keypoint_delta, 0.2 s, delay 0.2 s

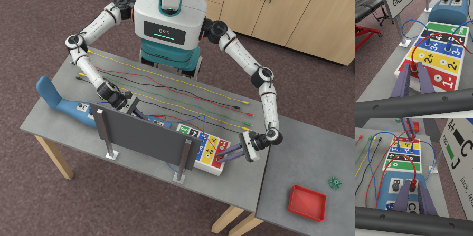R -24 1295 662, 72 61 -33, -42 0 -91, 20. L 309 1353 550, -77 62 -15, -19 0 98, 19. Base. Camera 1449, 7 87 48, 100 -8 0

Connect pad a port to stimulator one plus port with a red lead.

R470435519487519510484519502 L520450503517522505515520504
